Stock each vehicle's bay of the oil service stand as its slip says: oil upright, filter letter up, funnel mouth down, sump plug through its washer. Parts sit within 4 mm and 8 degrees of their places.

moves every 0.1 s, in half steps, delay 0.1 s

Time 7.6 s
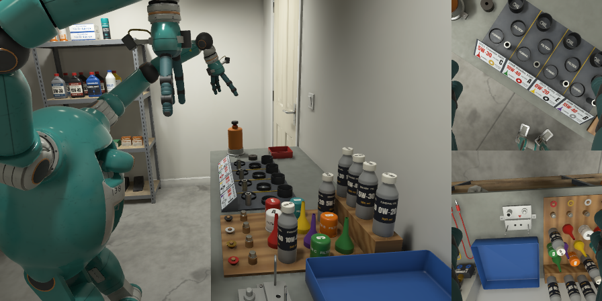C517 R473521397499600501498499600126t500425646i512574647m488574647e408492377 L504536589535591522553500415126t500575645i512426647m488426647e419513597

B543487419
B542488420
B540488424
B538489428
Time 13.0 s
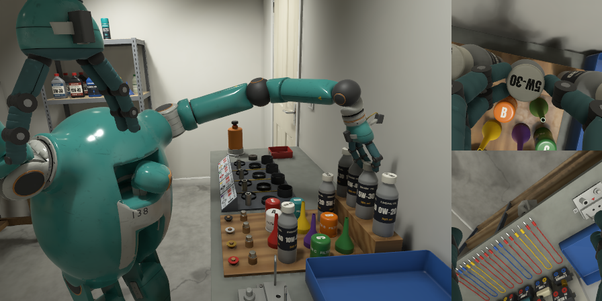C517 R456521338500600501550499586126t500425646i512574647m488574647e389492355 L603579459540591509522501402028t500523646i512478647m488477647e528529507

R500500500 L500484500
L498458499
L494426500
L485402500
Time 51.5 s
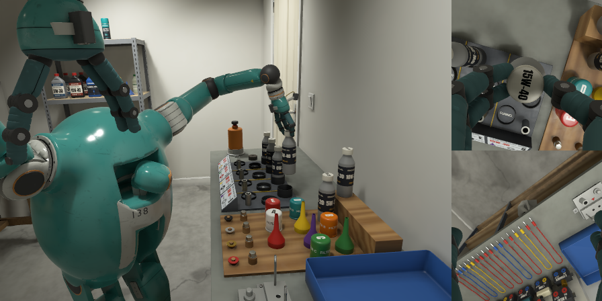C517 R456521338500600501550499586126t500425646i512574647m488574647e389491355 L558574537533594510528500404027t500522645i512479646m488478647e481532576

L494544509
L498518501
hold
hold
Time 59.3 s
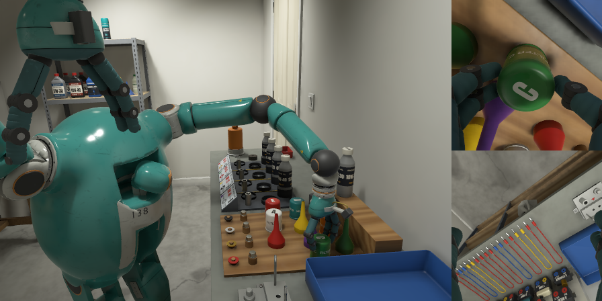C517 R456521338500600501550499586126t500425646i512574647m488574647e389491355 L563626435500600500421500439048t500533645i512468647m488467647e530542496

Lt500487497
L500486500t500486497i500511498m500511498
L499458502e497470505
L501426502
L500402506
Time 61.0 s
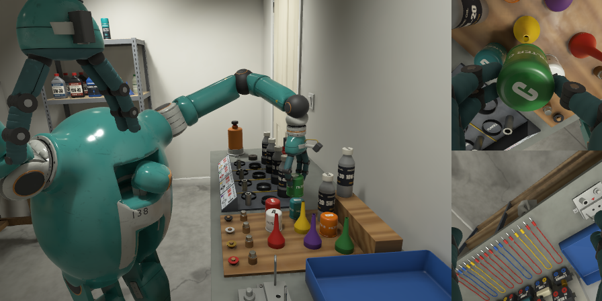C517 R456521338500600501550499586126t500425646i512574647m488574647e389491355 L551596483501600500437500423046t500532645i512469647m488468647e513524548

L467512605500484500500
L465512607500484500500
L465512607500482500500
L467512605502482501500
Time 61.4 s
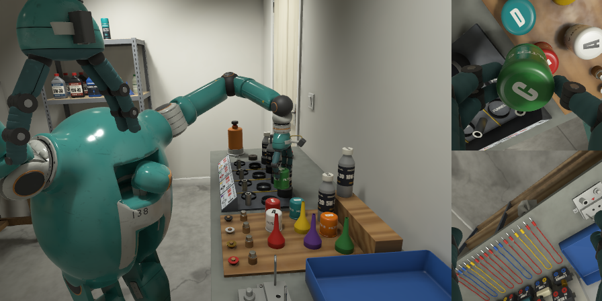C517 R456521338500600501550499586126t500425646i512574647m488574647e389491355 L545599503501600500445500416046t500532645i512469647m488468647e502527562

L467512605502484501500
L467512605502484501500e415524554
L467512605499484502500e415526547
L469512606499484502500e415524539
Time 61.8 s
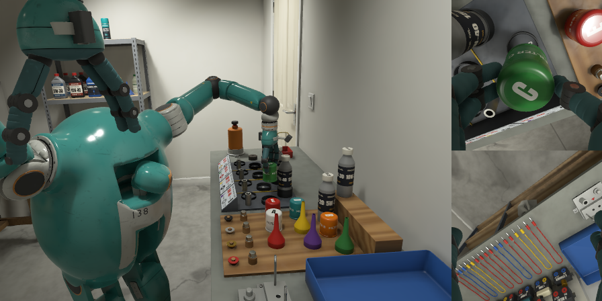C517 R456521338500600501550499586126t500425646i512574647m488574647e390492355 L537602528500600500458501409046t500532645i512469647m488468647e479532577

L471510608500484500500e417518531
L471514606502484501500e423516523
L473512607502484501500e429514516
L475512607502484501500e439512510
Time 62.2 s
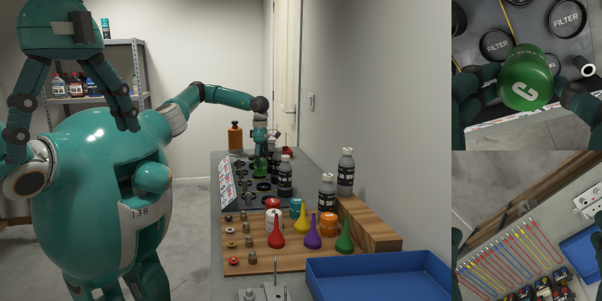C517 R456521338500600501550499586126t500425646i512574647m488574647e389491355 L531605548500600500467500405046t500532645i512469647m488468647e466535582

L479510608502482501500
L483512609500482500500e462484502
L485514608500484500500e478466496
L490512607502484501500e489472495
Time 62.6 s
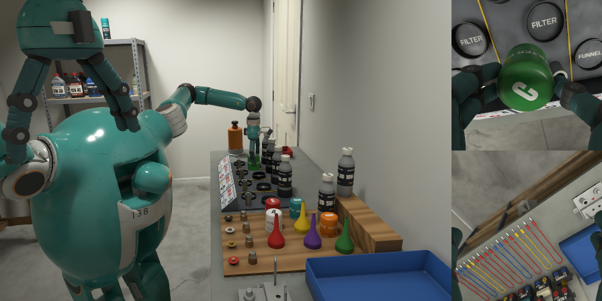C517 R456521338500600501550499586126t500425646i512574647m488574647e389491355 L527608571500600500480500402046t500532645i512469647m488468647e455536584

L495512609502484501500e506478493
L499512610500484500500
L506512609501484498500
L513512607502484499500
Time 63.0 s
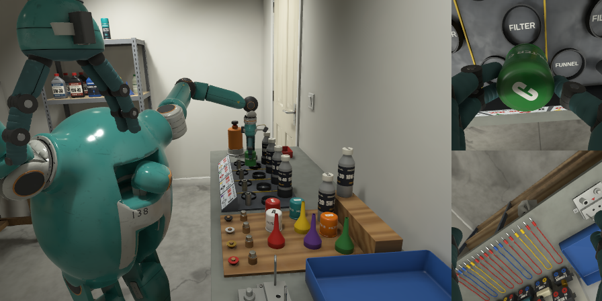C517 R456521338500600501550499586126t500425646i512574647m488574647e389491355 L525611595500600500492499400046t500532645i512469647m488468647e455531583

L519514607502484501500
L527516600502484501500e574528493
L525514583502486501500e573526489
L517510550
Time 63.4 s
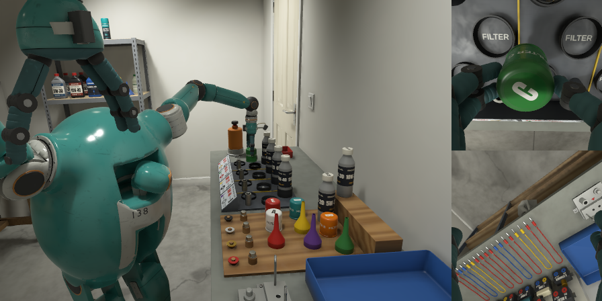C517 R456521338500600501550499586126t500425646i512574647m488574647e389491355 L529614617500600499504499400046t500532645i512469647m488468647e467534582

L510504525502498499500
L504500516e525496492
L505498514500502500500e543476479
L507506512e564474470
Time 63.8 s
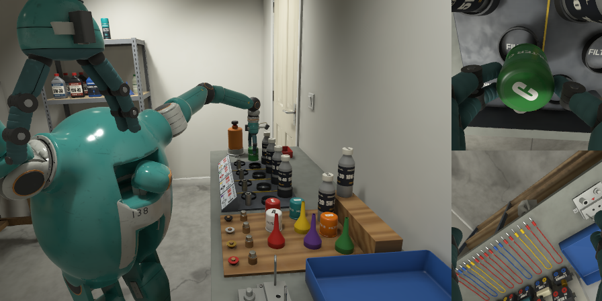C517 R456521338500600501550499587126t500425646i512574647m488574647e389491355 L531616625500600500507500400046t500532645i512469647m488468647e476536579

L509514513500500500500e559490473
L504512507
L501502502501498498500
L498500501
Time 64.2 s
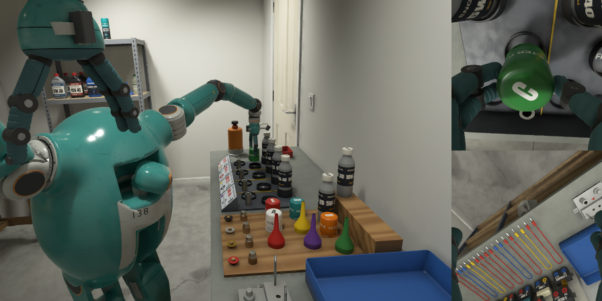C517 R456521338500600501550499586126t500425646i512574647m488574647e389491355 L533617627500600500506500400046t500532645i512469647m488468647e487533574

hold
hold
L506514502501500502500
L508530502501500504500
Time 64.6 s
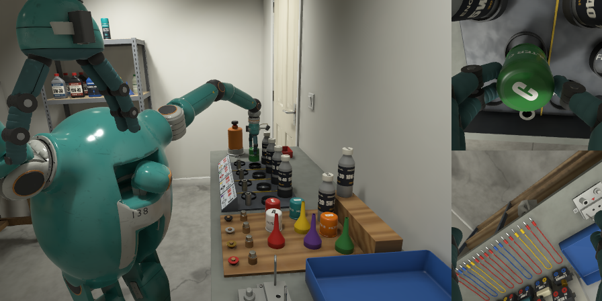C517 R456521338500600501550499586126t500425646i512574647m488574647e389491355 L533617628500600500507500400046t500532645i512469647m488468647e489534574

L506542502501500504500
L502542501
L500532500
L498522499
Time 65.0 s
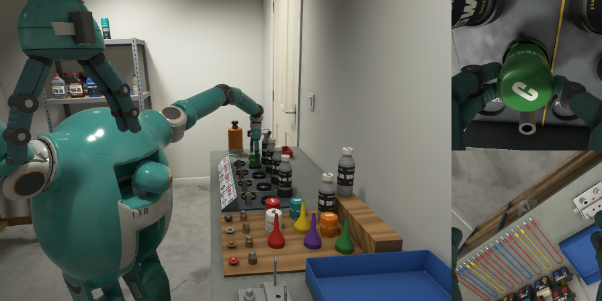C517 R456521338500600501550499586126t500425646i512574647m488574647e389491355 L534625628498600501507501400046t500532645i512469647m488468647e495538571

hold
L500504500
hold
hold
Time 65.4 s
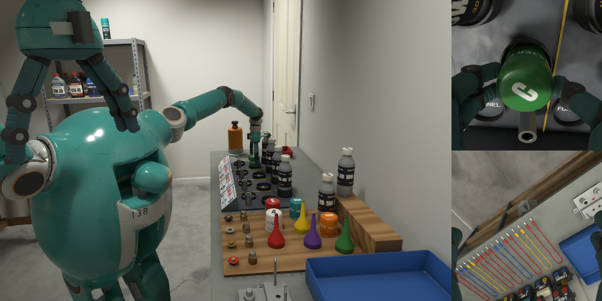C517 R456521338500600501550499586126t500425646i512574647m488574647e389491355 L534627628498600501507501400046t500532645i512469646m488468647e496540570

Lt500490498i500508499m500508499
Lt500496500i500503500m500503500
Lt500501500i500499500m500499500
Lt500502500i500498500m500498500
Lt500503500i500497500m500497500
Lt500504500i500496500m500496500
Lt500505500i500496500m500496500
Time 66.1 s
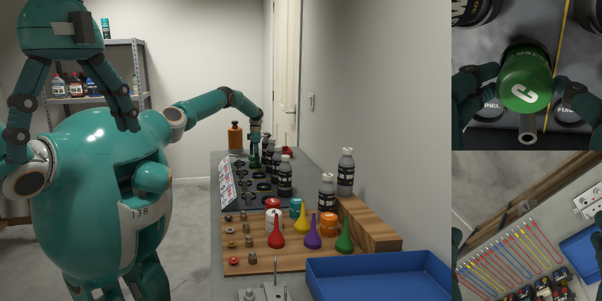C517 R456521338500600501550499586126t500425646i512574647m488574647e389491355 L534628628498600501507501400051t500535646i512466647m488466647e497540570

Lt500503500
Li500498500
hold
L500496500
L500478500e485486508
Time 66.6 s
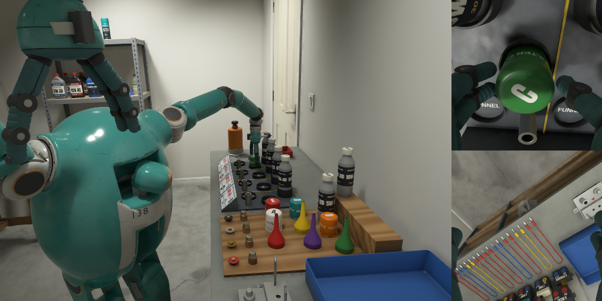C517 R456521338500600501550499586126t500425646i512574647m488574647e389491355 L534628628498600501507501400059t500539646i512463647m488462647e497540570

L501460498e476476512
L501458498e474474512
L500466492
L499472481
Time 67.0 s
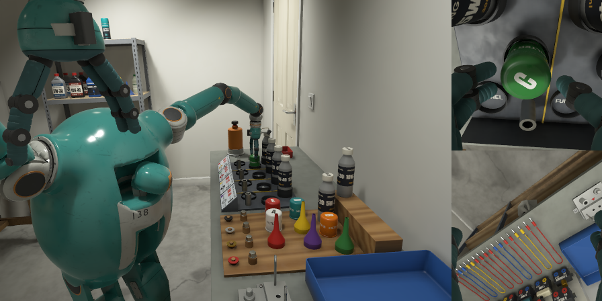C517 R456522338499600501550499586126t500425646i512574647m488574647e390492355 L534621628498600501507501400059t500539646i512462647m488462647e492536572

L501478465e464464511
L503480443500494500500
L501480421500488500500
L504484402499486498500
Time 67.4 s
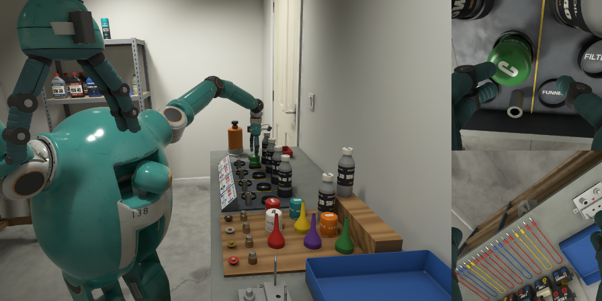C517 R456521338500600501550499586126t500425646i512574647m488574647e389491355 L534615618498600501510502401059t500539646i512462647m488462647e481525575

L502490393500484500500
L501498388500482500500
L500500384498480499500
L500500386498480499500
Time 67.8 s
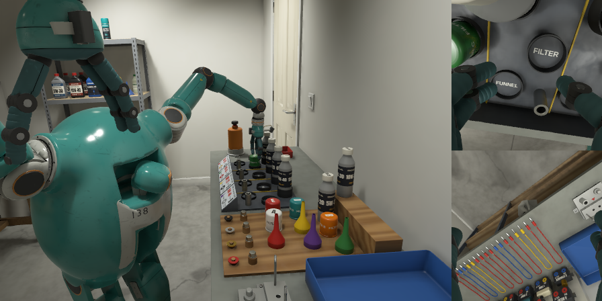C517 R456521338500600501550499586126t500425646i512574647m488574647e389491355 L534613598498600502520502402059t500539646i512462647m488462647e474519574

L501502388498482499500
L502502387498482499500
L502502387498480499500
L500500386498480499500e509502498
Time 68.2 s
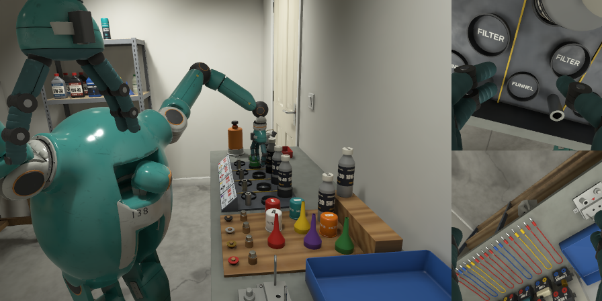C517 R456521338500600501550499586126t500425646i512574647m488574647e389491355 L534613571499600501534501406059t500539646i512462647m488462647e473514572

L500500386498482499500
L502500387499482498500
L501502388500480500500
L502502387500480500500
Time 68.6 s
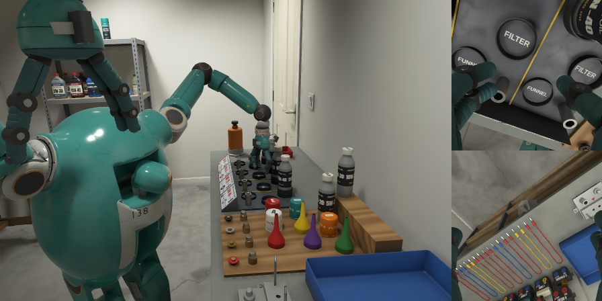C517 R456521338500600501550499586126t500425646i512574647m488574647e389491355 L534613550499600500545501411059t500539646i512462647m488462647e476516572

L502500387498480499500
L502500387499482498500
L502500387501482498500
L502500387500480500500
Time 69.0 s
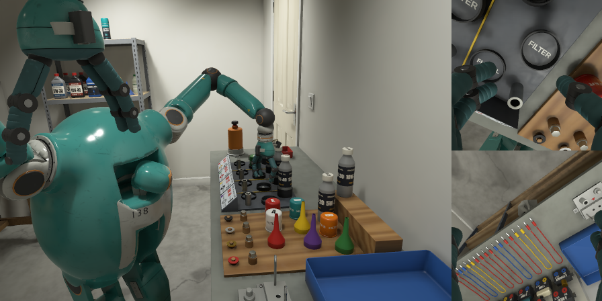C517 R456521338500600501550499586126t500425646i512574647m488574647e389491355 L535613525500600500557500418059t500539646i512462647m488462647e486522571

L502500387498480499500
L502502387498482499500
L502502387500482500500e581564447
L500502386500480500500
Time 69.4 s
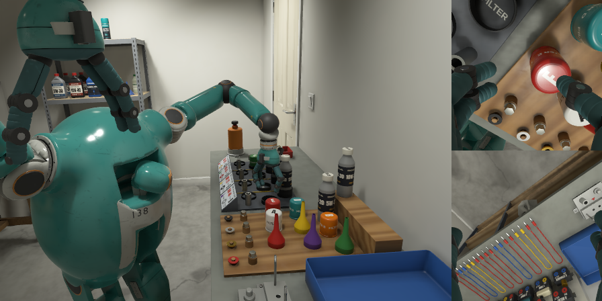C517 R456521338500600501550499586126t500425646i512574647m488574647e389492355 L535613498500600500568500427059t500539646i512462647m488462647e506539562

L501506390501482498500
L501508411499488498500
L498514439
L500510469
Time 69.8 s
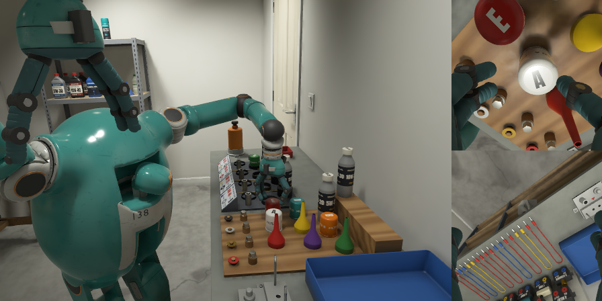C517 R456521338500600501550499586126t500425646i512574647m488574647e389492355 L535615479500600501576500434059t500539646i512462647m488462647e517548551

L501504490
hold
hold
hold
L503516503
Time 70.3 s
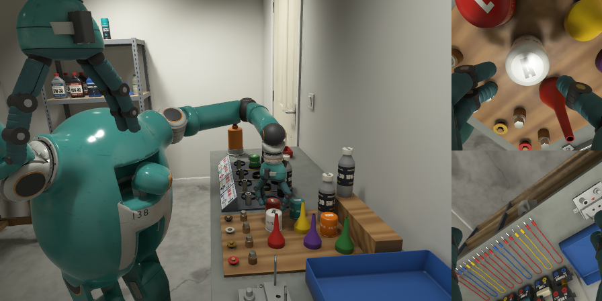C517 R456521338500600501550499586126t500425646i512574647m488574647e390492355 L535616475500600500576500435059t500539646i512462647m488462647e519551547

L507530504
L505538503
L502538501
L500534500
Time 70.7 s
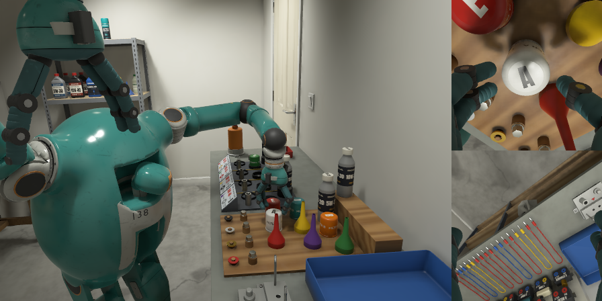C517 R456521338500600501550499586126t500425646i512574647m488574647e390492355 L536621476500600500576500435059t500539646i512462647m488462647e519553547

L500526500
L500514500
hold
hold
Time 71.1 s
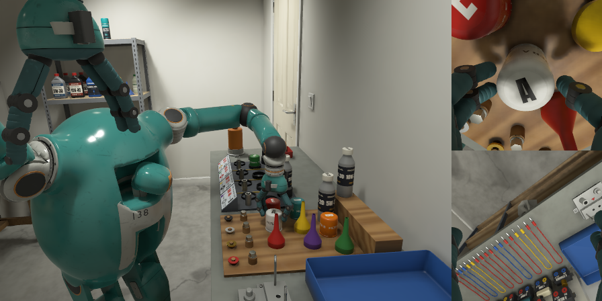C517 R456521338500600501550499586126t500425646i512574647m488574647e390492355 L536626476500600500576500435059t500539646i512462647m488462647e520555547

hold
Lt500495500i500505500m500505500
hold
Lt500495500i500505500m500505500
Lt500495500i500505500m500505500
Lt500495500i500505500m500505500
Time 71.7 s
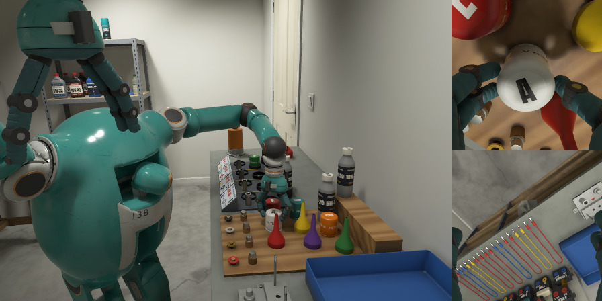C517 R456521338500600501550499586126t500425646i512574647m488574647e390492355 L536626476500600500576500435049t500533646i512468647m488467647e520556547

Lt500499500i500501500m500501500
Lt500494499i500504499m500504499
Lt500489497i500508498m500508498
Lt500486496i500511497m500511497
Li500510498
L500486500t500486497i500511498m500511498
L499460502
L500432508
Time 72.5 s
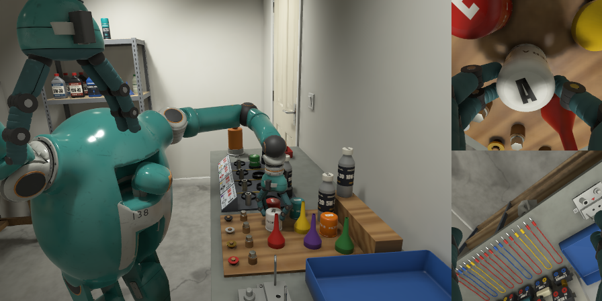C517 R456521338500600501550499586126t500425646i512574647m488574647e390492355 L536625476500600500576500435046t500532645i512469646m488469646e520555547

L501410521
L499408541500498500500
L497418564500494500500
L495442581502492501500
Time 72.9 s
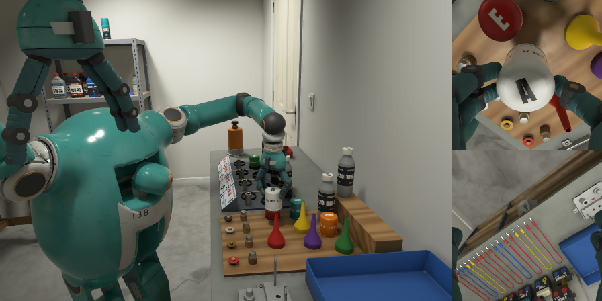C517 R456521338500600501550499586126t500425646i512574647m488574647e390492355 L536607482501600500576499436046t500532645i512469646m488469647e516546552

L492466597502490501500
L491488603499490502500
L490504607499488502500
L488514607502488501500
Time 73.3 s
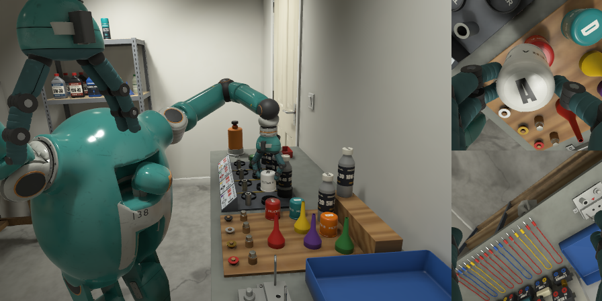C517 R456521338500600501550499586126t500425646i512574647m488574647e390492355 L534601503500600500581500442046t500532645i512469646m488469647e500532565

L488518605502488501500e420444528
L488518607500488500500e424450521
L488516607500488500500e430456514
L485520608502490501500
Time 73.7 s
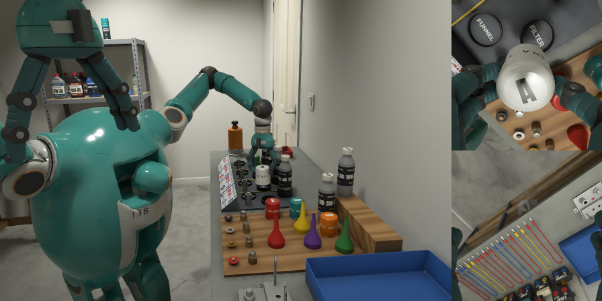C517 R456521338500600501550499587126t500425646i512574647m488574647e389491355 L531604525500600500586500449046t500532645i512469646m488469647e482520571

L488520607502490501500
L490516605500488500500
L490516605500488500500
L490518605502488501500
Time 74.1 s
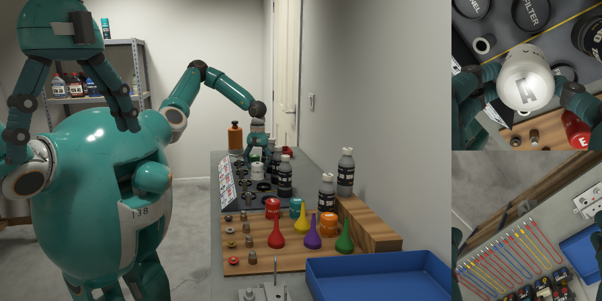C517 R456521338500600501550499586126t500425646i512574647m488574647e389491355 L529609548500600500590500457046t500532645i512469646m488469647e471513572

L492518606502488501500e480500505
L496518607500488500500
L500518606500488500500
L505518603502488501500
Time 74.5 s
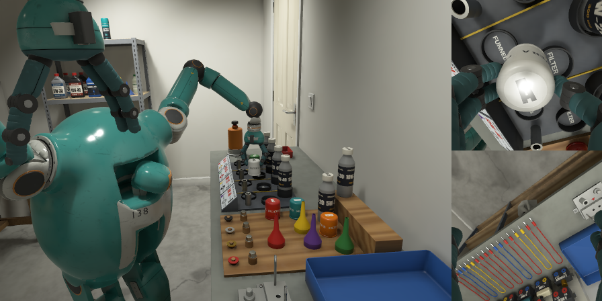C517 R456521338500600501550499586126t500425646i512574647m488574647e389491355 L528613571500600500594500465046t500532645i512469646m488469647e467512573

L514518601502490501500
L525516585502492501500
L534512559
L528508533
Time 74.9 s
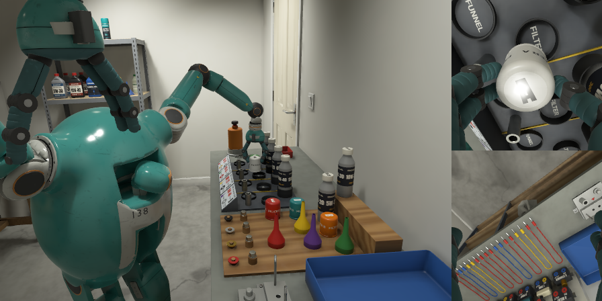C517 R456521338500600501550499586126t500425646i512574647m488574647e389491355 L532617590499600500596501472046t500532645i512469646m488469647e471516574

L515502512
hold
hold
L498498499501500498500
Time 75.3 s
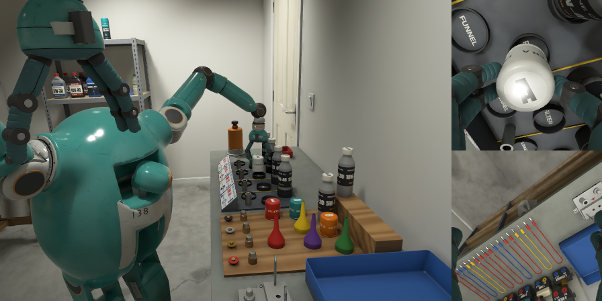C517 R456521338500600501550499586126t500425646i512574647m488574647e389491355 L535617593500600500596500472046t500532645i512469646m488469647e475519574

hold
hold
L506514502
L512530501
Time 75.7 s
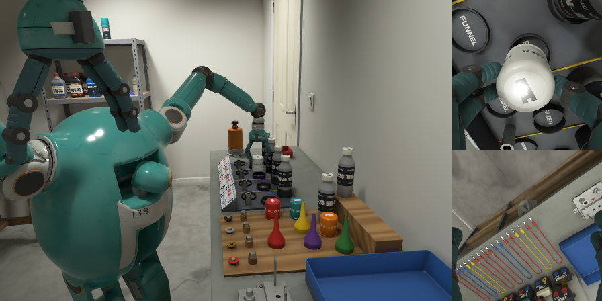C517 R456521338500600501550499586126t500425646i512574647m488574647e389491355 L535617593500600501596500472046t500532645i512469646m488469647e475519574

L510538501
L504536499
L500528500
L498520499
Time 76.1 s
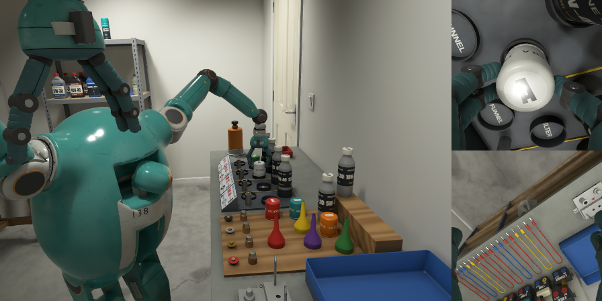C517 R456521338500600501550499586126t500425646i512574647m488574647e389491355 L536625593500600500596500472046t500532645i512469646m488469647e479522574

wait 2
L500502500
hold
Lt500490498i500508499m500508499
Lt500496500i500503500m500503500
Lt500501500i500499500m500499500
Lt500502500i500498500m500498500
Lt500503500i500497500m500497500
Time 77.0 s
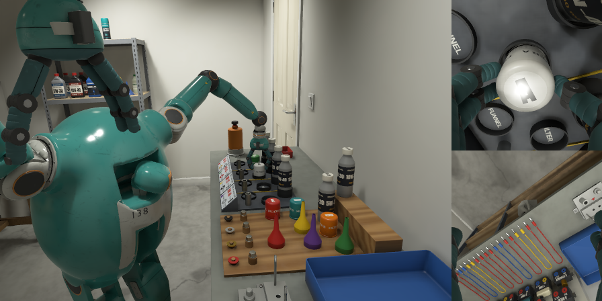C517 R456521338500600501550499586126t500425646i512574647m488574647e389491355 L536627593501600501596500472048t500533646i512468647m488468647e480523574

Lt500504500i500496500m500496500
Lt500505500i500496500m500496500
hold
Lt500502500
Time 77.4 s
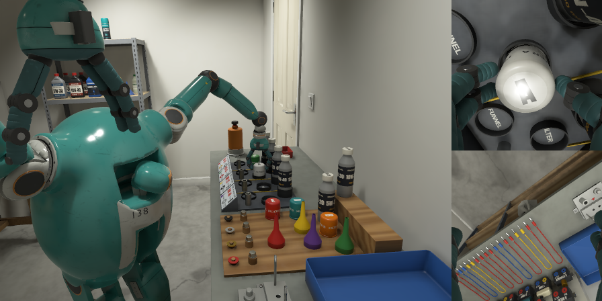C517 R456521338500600501550499586126t500425646i512574647m488574647e389491355 L536627593500600501596500472056t500537646i512464647m488464647e481523574

hold
L500496500
L500478500
L500462500e478490504
L496462499
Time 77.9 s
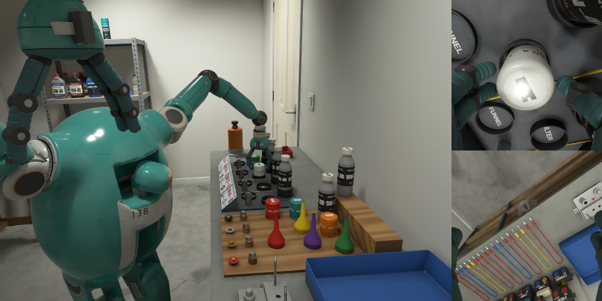C517 R456521338500600501550499586126t500425646i512574647m488574647e389491355 L536624593500600501596500472059t500539646i512462647m488463647e478522574

L493470496
L485478488
L480484476
L474486458500508500500
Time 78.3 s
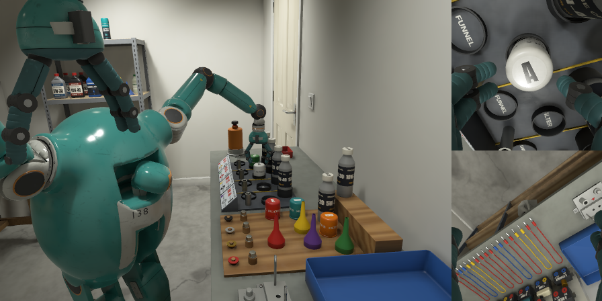C517 R456521338500600501550499586126t500425646i512574647m488574647e389492355 L534618592500600501596500472059t500539646i512462647m488463647e473518574

L476488436500518500500
L484490413499524502500
L493494397498528501500
L501496390498532499500e501498498
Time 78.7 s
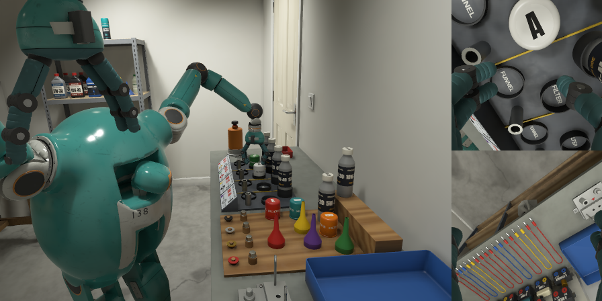C517 R456521338500600501550499586126t500425646i512574647m488574647e389492355 L530616576500600501591500459059t500539646i512462647m488462647e469514573

L506498392500532500500e512506501
L511500391499532502500
L513500392498530501500
L515500392498530499500
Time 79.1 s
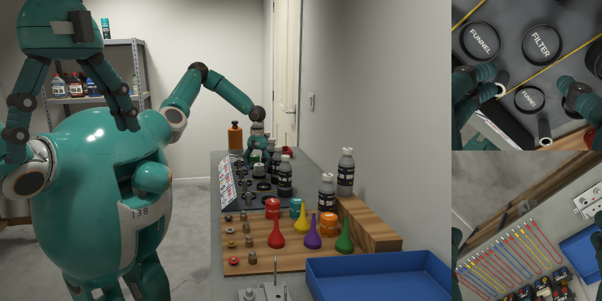C517 R455521338500600501550499587126t500425646i512574647m488574647e389491355 L531615556500600501580500441059t500539646i512462647m488462647e472515573

L517500391498532499500
L517500391500532500500
L517500391500532500500
L515500390498532499500
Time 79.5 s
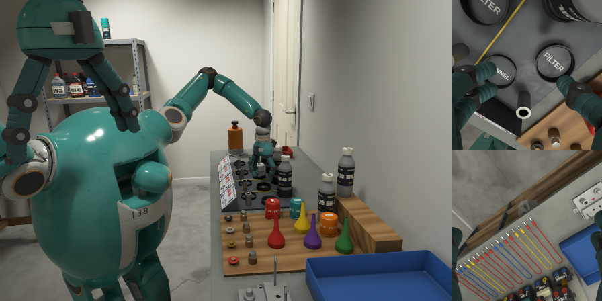C517 R456521338500600501550499586126t500425646i512574647m488574647e389491355 L534615532500600501564500424059t500539646i512462647m488462647e482521572

L515500390498532499500
L513502392500530500500
L510504395500528500500
L507510413500518500500
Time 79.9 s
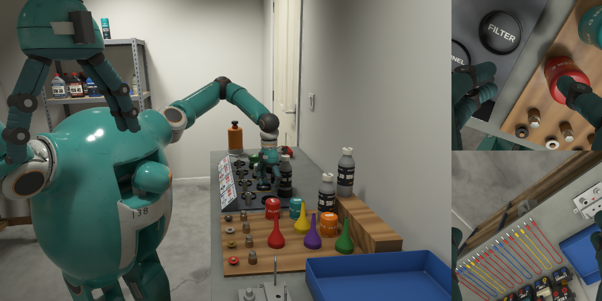C517 R456521338500600501550499586126t500425646i512574647m488574647e389491355 L537615509500600501545500411059t500539646i512462647m488462647e498532567

L504514441
L502510469498502499500
hold
hold
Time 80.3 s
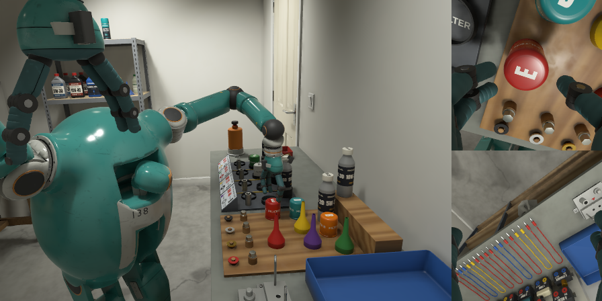C517 R456521338500600501550499586126t500425646i512574647m488574647e389491355 L538617496500600501537500407059t500539646i512462647m488462647e507540561

hold
hold
hold
L500514500e503498497
L498528501
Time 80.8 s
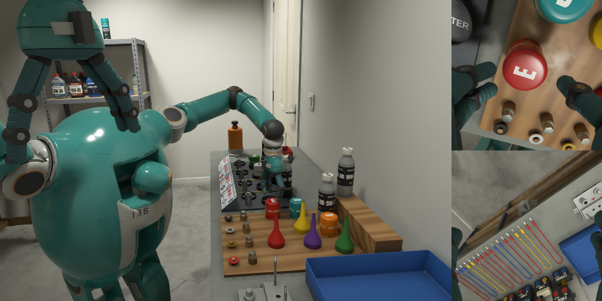C517 R456521338500600501550499586126t500425646i512574647m488574647e389491355 L538617496501600500537500407059t500539646i512462647m488462647e507540561

L500534500
L500534500
L500528500
L498522499
